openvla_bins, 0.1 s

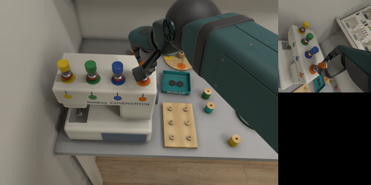R 13 -65 525, 5 50 86, -51 -73 45, 12, tips 15 28 124, 15 65 125, 7 44 63. Base. Camera 687, 4 -57 -82

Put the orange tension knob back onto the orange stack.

128 128 129 128 128 128 0 128 128 128 128 128 128 128 128 128 128 128 128
